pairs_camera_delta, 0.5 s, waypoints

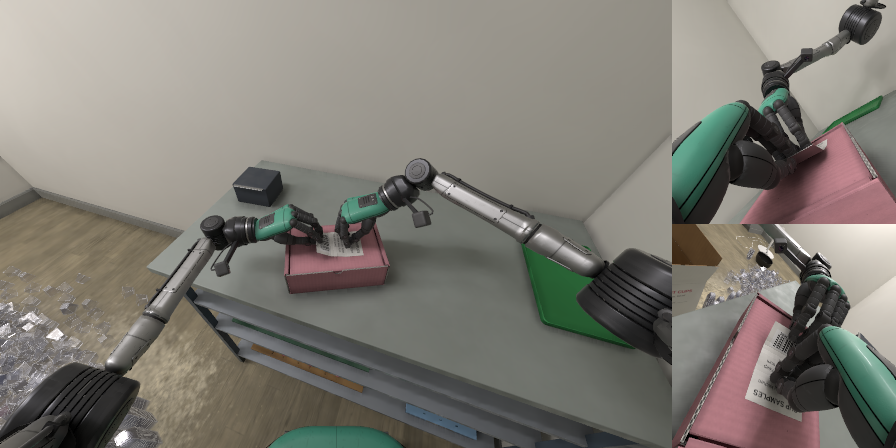R 33 42 586, -17 71 69, -99 -11 -13, 0, tips 14 48 121, 22 50 125, 3 48 123, -13 51 122, -27 53 109. L -45 35 573, 81 36 47, -58 62 53, 0, tips 15 -40 124, 20 -51 125, 5 -52 125, -12 -49 121, -27 -50 109. Base. Head 0 40. Camera 533, 0 -71 -70

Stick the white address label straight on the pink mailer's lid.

R: position x=+1 y=+4 z=+4 rotation rx=-0.2 ry=+0.2 rz=+0.0 grip=+1 thumb thumb_x=+6 thumb_y=+31 thumb_z=-19 index index_x=-4 index_y=-21 index_z=-11 middle middle_x=+1 middle_y=-8 middle_z=-5 ring ring_x=+0 ring_y=+0 ring_z=+0 little little_x=+0 little_y=+1 little_z=+0 | L: position x=+0 y=+0 z=+1 rotation rx=-0.1 ry=+0.0 rz=+0.0 grip=+1 thumb thumb_x=+0 thumb_y=+3 thumb_z=+0 index index_x=+0 index_y=-2 index_z=+0 middle middle_x=+0 middle_y=-3 middle_z=+0 ring ring_x=+0 ring_y=-3 ring_z=+0 little little_x=+0 little_y=-3 little_z=+0 | base forward=+0 left=+0 turn_left=+0.0 | head pan=+0.2 tilt=+0.0
